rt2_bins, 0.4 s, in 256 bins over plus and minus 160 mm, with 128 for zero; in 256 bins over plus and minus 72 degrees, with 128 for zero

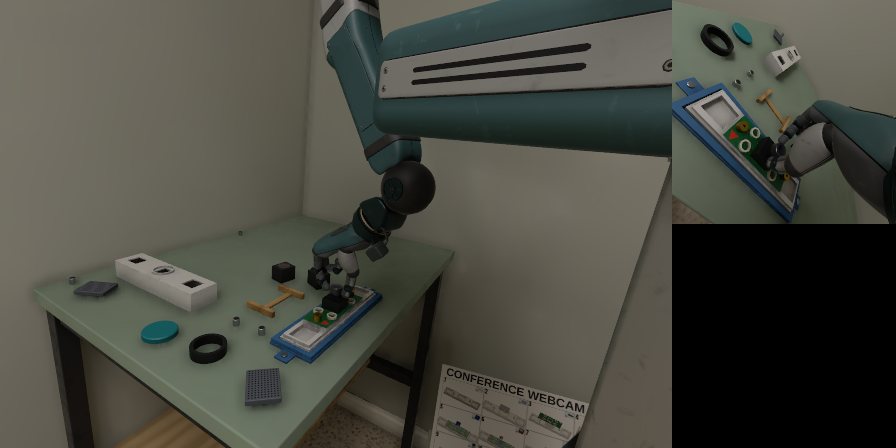R 350 61 862, 12 -19 -97, 88 47 2, 14, tips 15 26 125, 15 66 125, 6 44 67. Base. Camera -107 387 1133, 79 -55 -26, -55 -83 8

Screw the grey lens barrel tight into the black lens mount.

0 127 128 127 110 118 153 230 128 130 127 128 127 128 128 128 134 128 128 128
